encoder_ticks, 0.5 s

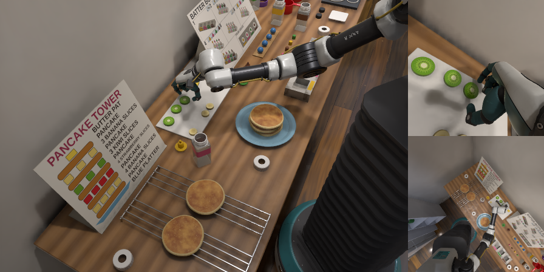R joints 19 33 67 4 -64 50, 483 -581 901, 0 0 -100, 56 -83 0, 32, tips 16 14 113, 15 79 113, 7 44 74, -10 40 66, -21 39 60. Torso joints 455. Base. Camera 749 278 1760, -22 -59 -77, -91 40 -4
2269,2429,2808,2091,1323,2616,32,16,14,113,15,79,113,7,44,74,-10,40,66,-21,39,60,455,0,0,2048

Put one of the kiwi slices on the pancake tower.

2306,2420,2725,2080,1375,2598,28,16,19,109,16,75,111,7,44,73,-10,40,64,-21,39,59,455,0,0,2048
